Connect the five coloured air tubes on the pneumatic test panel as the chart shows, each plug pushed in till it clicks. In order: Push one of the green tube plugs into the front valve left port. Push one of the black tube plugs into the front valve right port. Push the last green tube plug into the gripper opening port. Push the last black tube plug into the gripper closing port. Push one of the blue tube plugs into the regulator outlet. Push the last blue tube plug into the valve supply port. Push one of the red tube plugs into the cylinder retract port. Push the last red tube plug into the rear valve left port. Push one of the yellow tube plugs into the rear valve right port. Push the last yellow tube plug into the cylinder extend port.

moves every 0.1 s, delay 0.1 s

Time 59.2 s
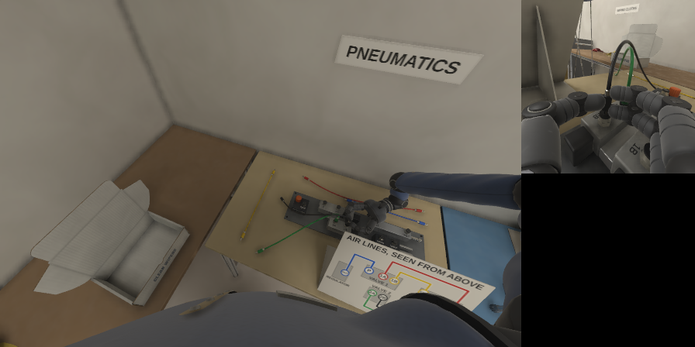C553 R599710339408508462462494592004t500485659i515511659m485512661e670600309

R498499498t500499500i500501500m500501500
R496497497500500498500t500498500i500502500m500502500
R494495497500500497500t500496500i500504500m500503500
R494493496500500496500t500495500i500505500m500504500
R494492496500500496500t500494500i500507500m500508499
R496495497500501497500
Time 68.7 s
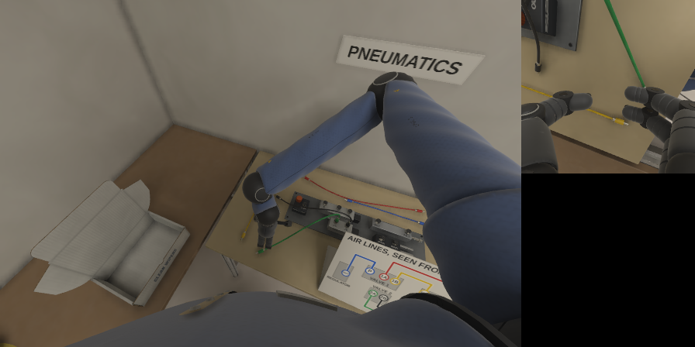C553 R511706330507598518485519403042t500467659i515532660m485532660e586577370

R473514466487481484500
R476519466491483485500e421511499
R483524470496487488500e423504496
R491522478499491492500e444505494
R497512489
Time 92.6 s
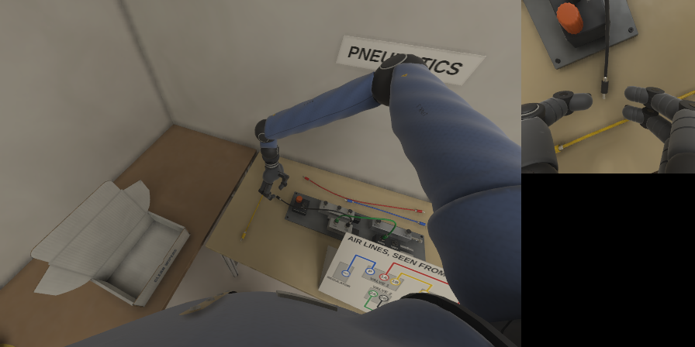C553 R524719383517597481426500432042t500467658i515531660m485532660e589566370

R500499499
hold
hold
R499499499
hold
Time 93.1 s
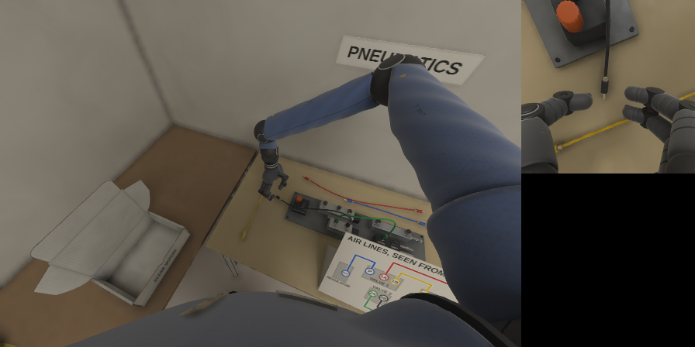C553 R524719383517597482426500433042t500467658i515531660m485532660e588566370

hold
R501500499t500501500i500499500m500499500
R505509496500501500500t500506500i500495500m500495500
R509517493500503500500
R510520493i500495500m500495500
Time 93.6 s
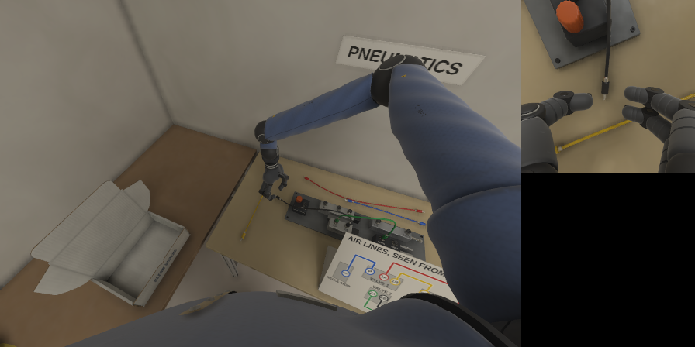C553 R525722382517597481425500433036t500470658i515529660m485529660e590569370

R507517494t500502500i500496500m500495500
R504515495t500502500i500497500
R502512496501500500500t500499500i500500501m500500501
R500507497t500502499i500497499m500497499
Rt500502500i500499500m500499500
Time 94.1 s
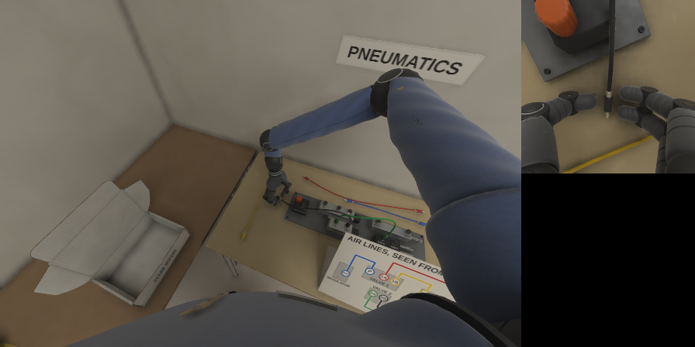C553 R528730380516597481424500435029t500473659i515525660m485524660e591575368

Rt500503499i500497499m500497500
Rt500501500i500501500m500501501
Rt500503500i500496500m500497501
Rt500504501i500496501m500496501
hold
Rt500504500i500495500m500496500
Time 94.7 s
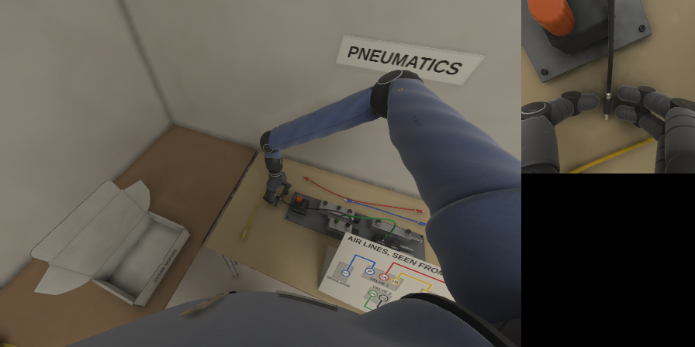C553 R528730380516597482424500435020t500478658i515520660m485520660e591575368

Rt500503500i500494500m500496501
Rt500503500m500496501
Rt500504500i500495500m500496501
Rt500499500i500495500m500501501
Rt500500499i500499499m500499500
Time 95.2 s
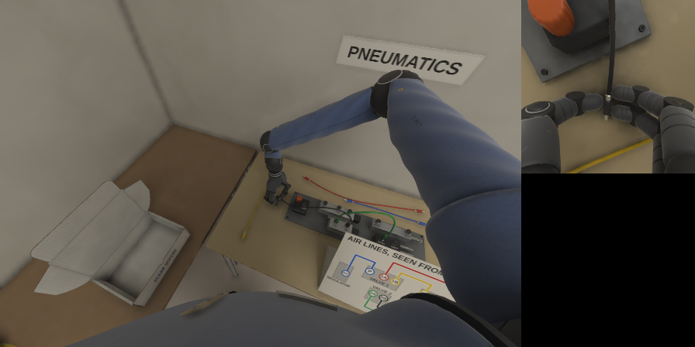C553 R528730380516597482424500435010t500482659i515514661m485515660e591575369

Rt500507496i500495497m500495498
Rt500514493i500491494m500489495
Rt500517490i500487492m500486493
hold
Ri500487493
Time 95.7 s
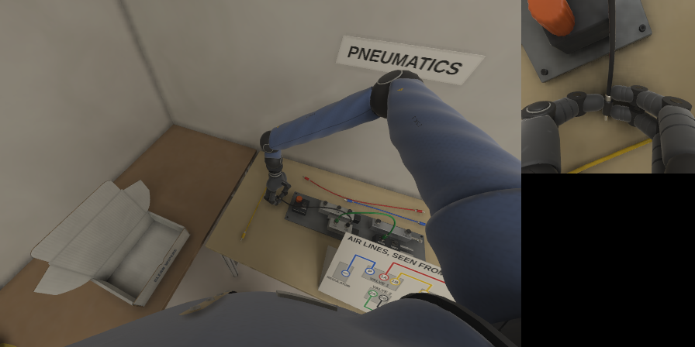C553 R528731380516597482424500435006t500484658i515512659m485514659e591575368

hold
hold
hold
R499497500
R499494499
R499491499e500494501
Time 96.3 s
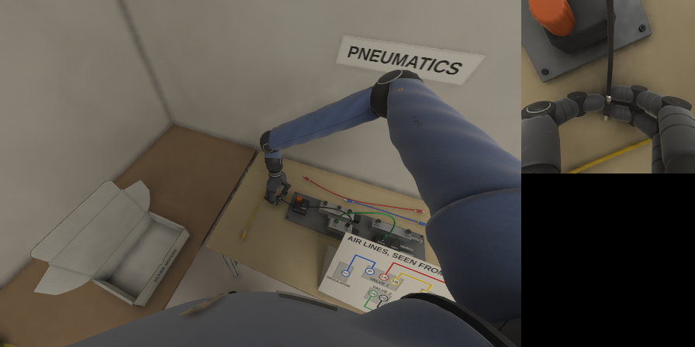C553 R528730380516597482424500435006t500484658i515512659m485514659e591575368

R500490499e501493501
R499489499e501494501
R499487499e503494500
R499487500e503493500
R499491500e502496500
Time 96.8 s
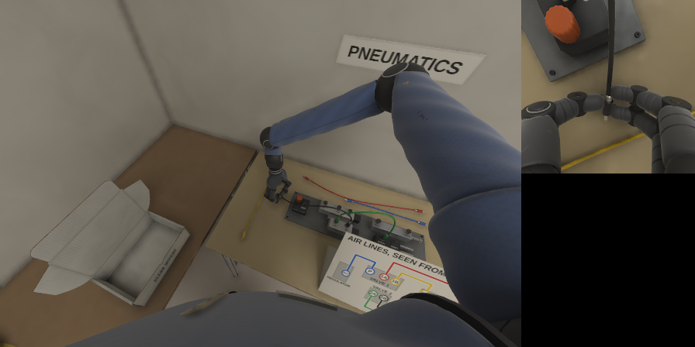C553 R528724380516597482424500435006t500484658i515512659m485514659e593570369

hold
hold
R500499499
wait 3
R500499498
hold
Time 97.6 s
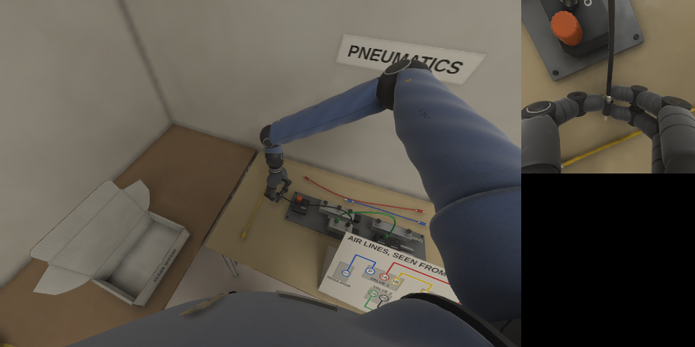C553 R529723380516597482424500435006t500484658i515512659m485514659e593569369

hold
hold
R505487501501504501500
R512473502504508503500
R522463503509513504500e552474487
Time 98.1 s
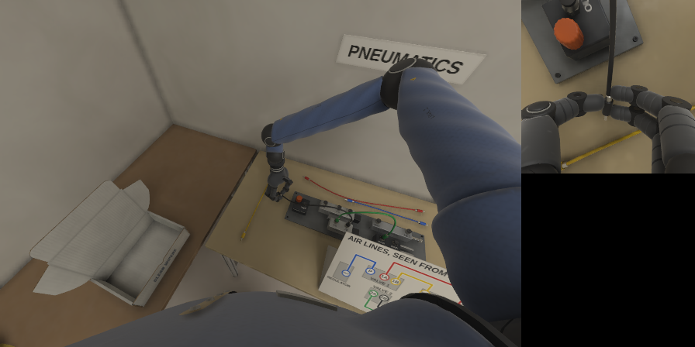C553 R530720380515597482422500438006t500484658i515512659m485514659e595568368

R528461502514516505500e564472480
R530463501518518506500e568478474
R529466499519518506500e565482471
R528467497519518506500
R529466496518518506500
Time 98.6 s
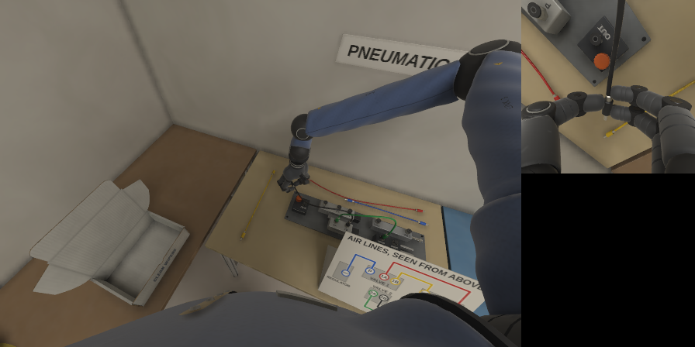C553 R545700382502599511406506467006t500484658i515512659m485513659e631553355

R533463495512520505500
R536460493505522505500
R538459492497523506500e545478464
R539461489491522507500e541476463
R539462488487521507500
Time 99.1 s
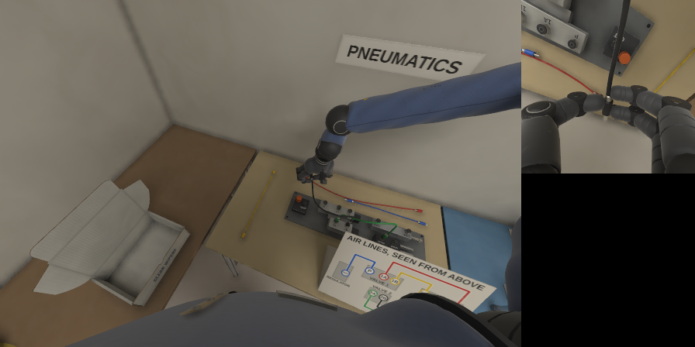C553 R564681379498598517400497506005t500484658i515512659m485513659e656543337

R539465486484521507500
R539466485482520508500
R539470483482519509500e533492459
R540473481482519510500
R541476478481518510500
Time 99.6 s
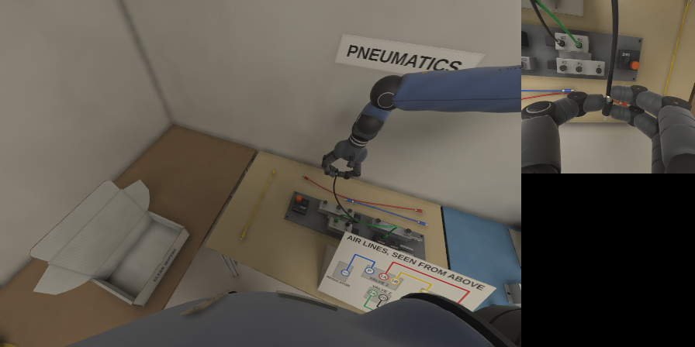C553 R582666371487599495408490539005t500484658i515512659m485513659e672538319

R543480475481517512500
R545485474481517513500e526508455
R547492471481516513500
R548497469482515513500
R548503467483514515500
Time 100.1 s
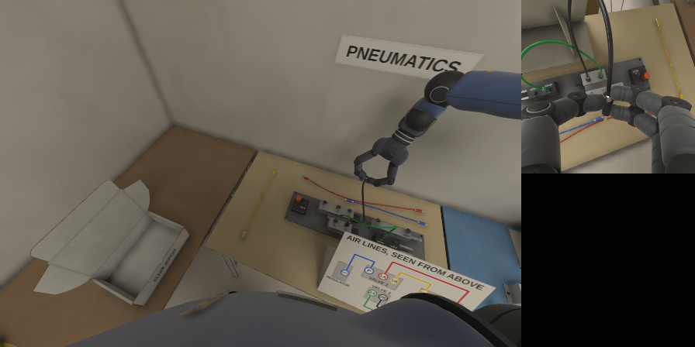C553 R605658358462588472428490568005t500484658i515511659m485513659e687541295

R547509466483513516500
R545515466484513517500e509516476
R542520466485513517500e507515482
R539526466487513518500e505517484
R536532465490514518500e505522485
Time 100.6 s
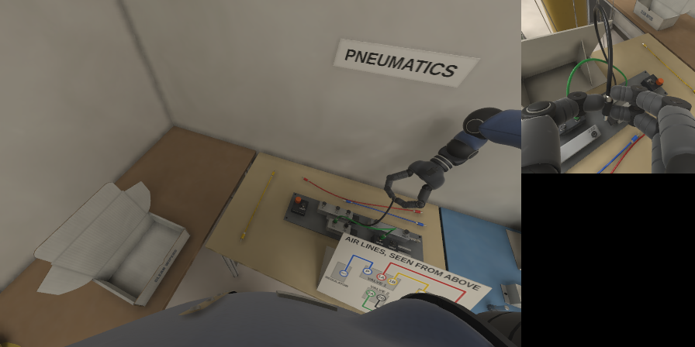C553 R627667341431563464449494586005t500484658i515511659m485513659e695552276

R532534467493515518500
R528536468494516518500
R519534474496513516500
R512528481498511512500
R507524486499509510500
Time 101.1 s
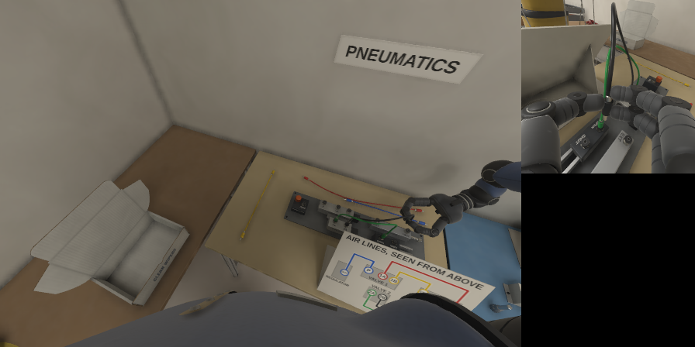C553 R640682327409535478474492596005t500484658i515511659m485513659e696560269

R507523486499509509500e500517498
R505520488499507508500e498515499
R503516491500506506500e499515495
R501515493500505504500e500516495
R502514493500505504500e500518494
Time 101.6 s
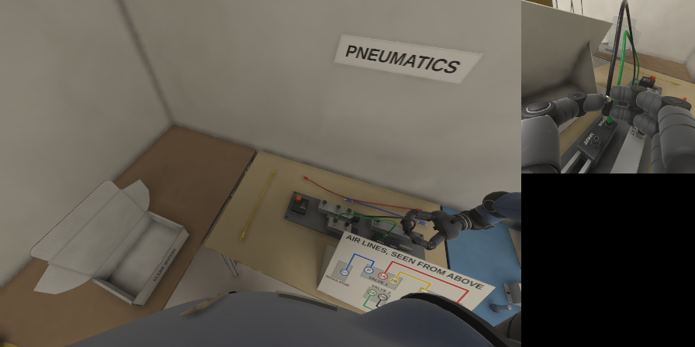C553 R644693322402520490488492599005t500484658i515511659m485513659e696569265

R501514494500504504500e498518495
R501517494500504503500
R500519496501503502500
R500514497500503501500
R498505499
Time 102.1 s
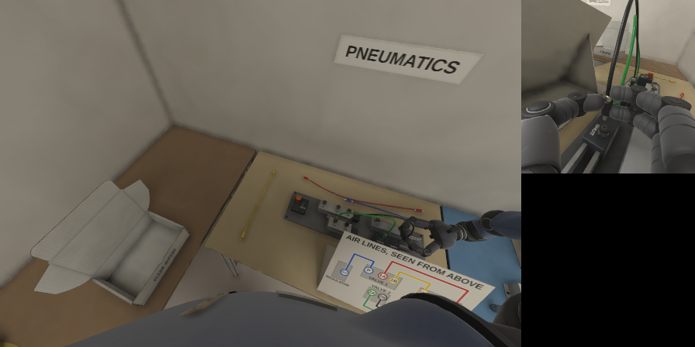C553 R645701320401514495494491599005t500484658i515511659m485513659e696576263

hold
R498498500501500500500
hold
hold
hold
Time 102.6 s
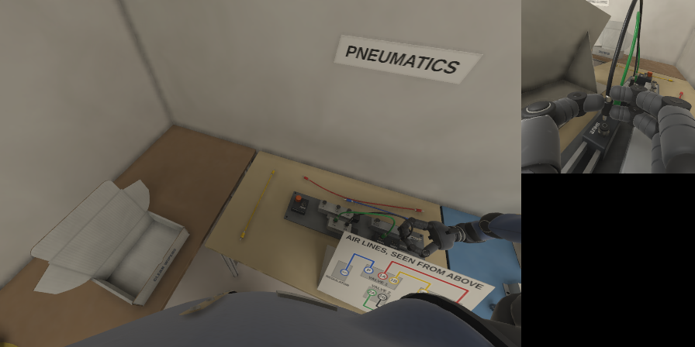C553 R645702320401514496495491599005t500484658i515511659m485513659e695578262

hold
hold
R498498500
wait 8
R499504499
R498509499
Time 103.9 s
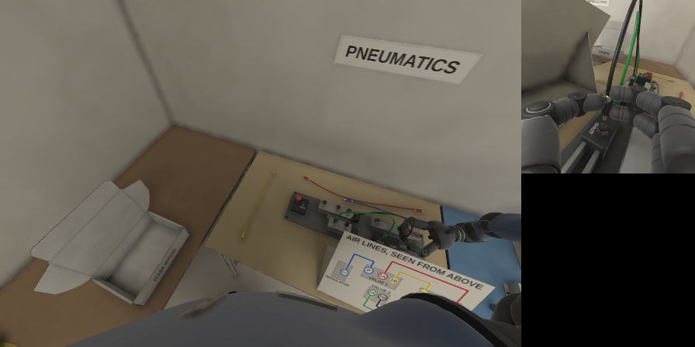C553 R645702320401514496495491599005t500484658i515511659m485513659e695579263

R497510499501500500500
R496506499
R495503499
R495502500
R495502499
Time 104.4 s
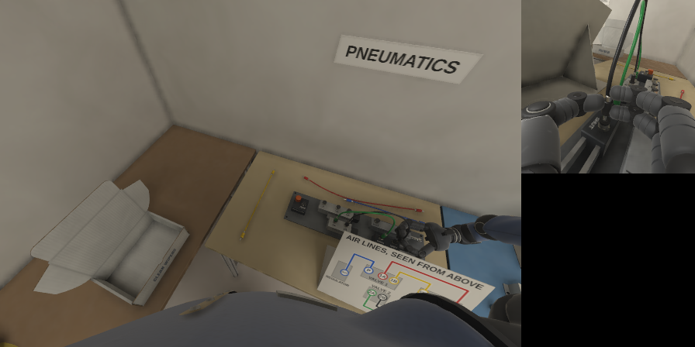C553 R643706320401514496495490599005t500484658i515511659m485513659e694582264

R496502499
R498502499
R500502500
R500503499
R500503499
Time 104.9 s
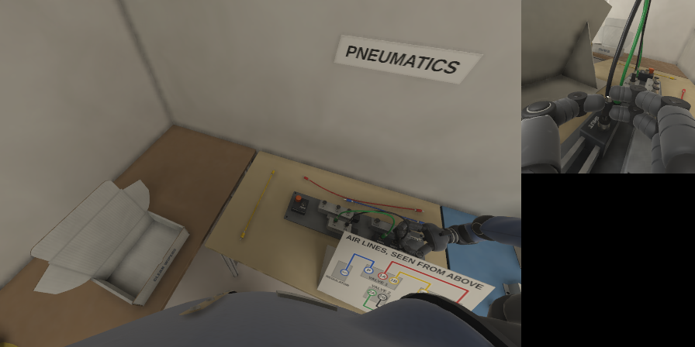C553 R643708321401514496495491599004t500485657i515510659m485512658e694584264

hold
hold
hold
hold
hold
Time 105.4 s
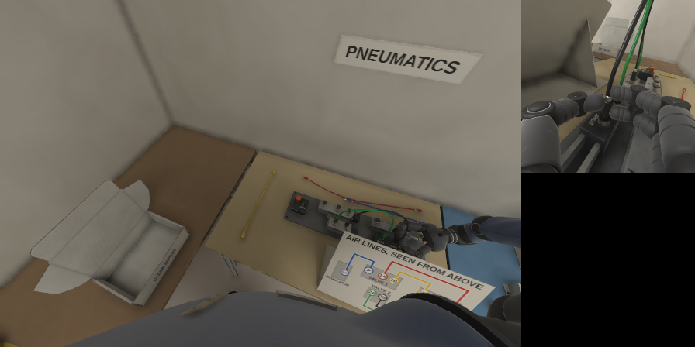C553 R643709321401514496495490599005t500484658i515511659m485512659e694584265

hold
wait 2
R499500498
R499501499
R499502499
R499503499
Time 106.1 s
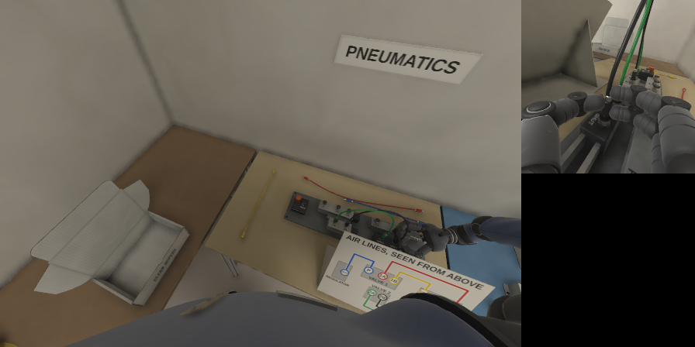C553 R643710321401514496495490599005t500484658i515511659m485512659e694585265

R499504498
R499505498
R499506498
R499506498
hold
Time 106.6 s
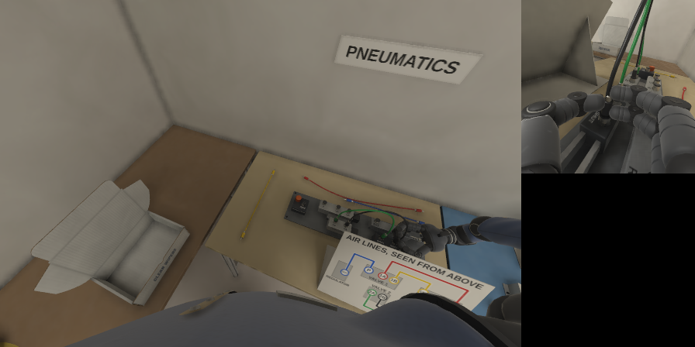C553 R643711321401514496495490599005t500484658i515511659m485512659e694586266

hold
hold
R499502499
R499500498
R499499498
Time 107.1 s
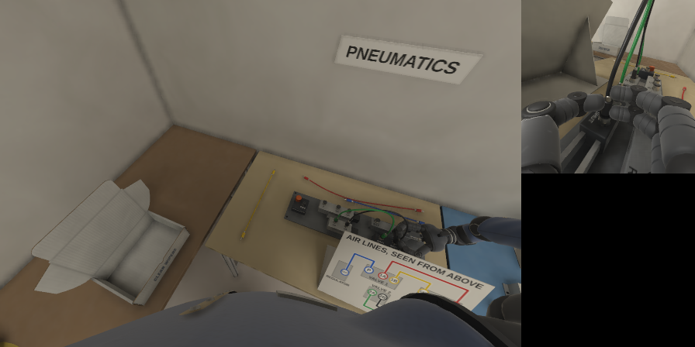C553 R644711321401514496495490599005t500484658i515511659m485512659e694586266

R499497498
hold
hold
Rt500515491i500487494
Rt500508495i500495497m500495497
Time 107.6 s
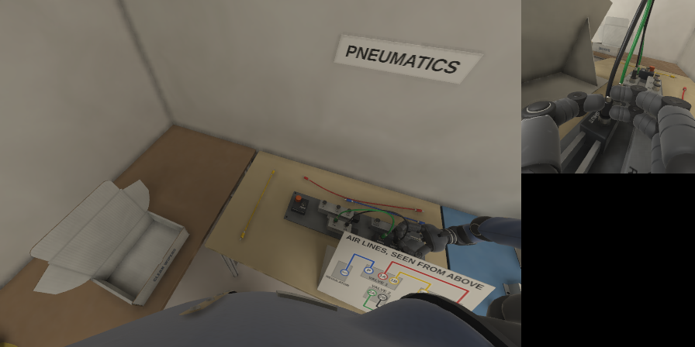C553 R643710320401514496495490599005t500485658i515511659m485512659e693585265

Rt500494500i500509500m500508500
Rt500484502i500512500m500513501
Rt500482502i500519501m500515501
Rt500487502i500515501m500514501
Rt500495501i500509501m500508501
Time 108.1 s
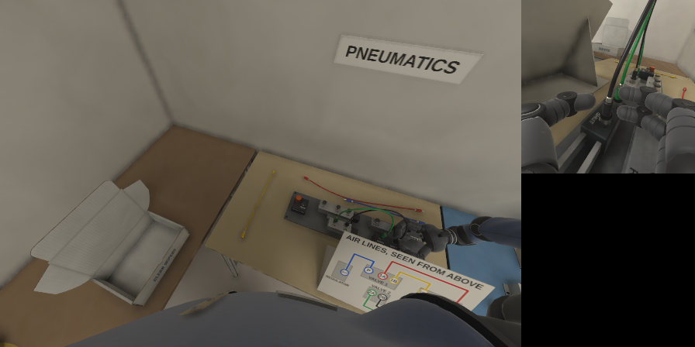C553 R643710320401514496495490599038t500467660i515529660m485528660e694585265

Rt500499500i500503500m500504500
R501498500500500499500t500501499m500501500
R511495501500501497500
R521492504500502494500
R521489509499504487500t500500499
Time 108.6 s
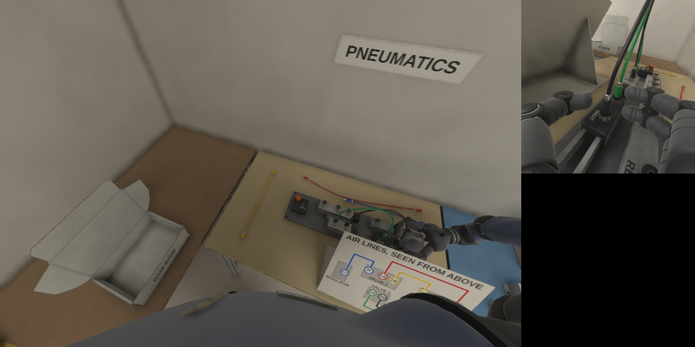C553 R648709321402518498496491599042t500467659i515532660m485532660e694582264

R514488514499506480500
R509487514499507476500
R511488513498508475500
R518488512497508475500
R526490512497508476500
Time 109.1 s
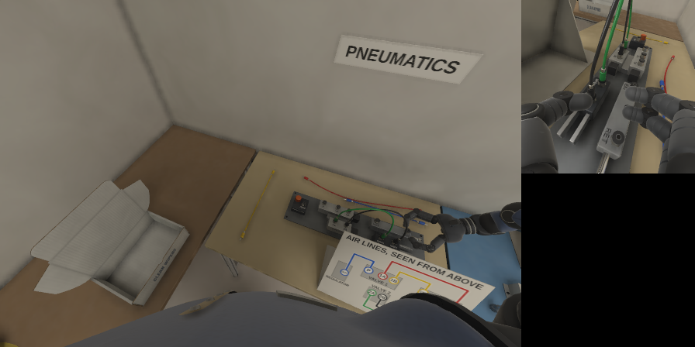C553 R656705329417555507505494600042t500467658i515532660m485532660e700565249

R531495513498508476500
R534502514498508475500
R534508517498508475500
R533512519497508476500
R533515521495509476500
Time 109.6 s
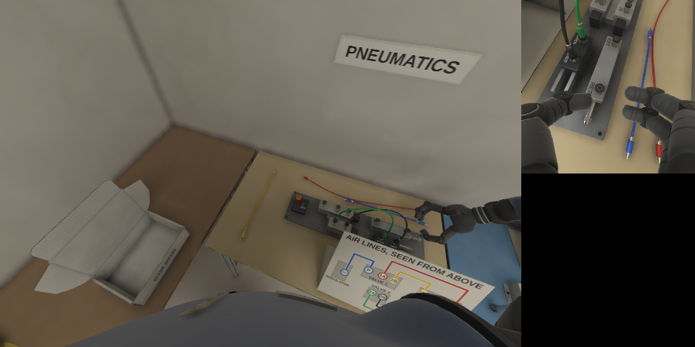C553 R675708338448584514517494598042t500467658i515532660m485532660e701559243

R533516521492510477500
R530513519491510477500
R526508516490509477500e496508530
R520502511490509477500
R516499508490509477500
